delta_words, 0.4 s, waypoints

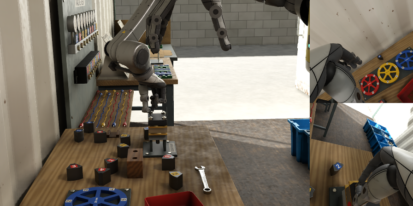R -20 372 1323, 0 100 1, 54 -1 84, 0, tips 18 39 123, 19 62 124, 7 47 80, -11 43 71. L 61 83 729, 0 100 0, 100 0 2, 104, tips 9 10 133, 25 -112 135, 6 -113 135, -11 -113 131. Base. Camera 1349, 0 25 97, 100 2 0

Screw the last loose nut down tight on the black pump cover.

R left 1 down 3 cw 50 open 1t501507498i501494497m500500496r500501496 L left 1 away 1 tipaway 0
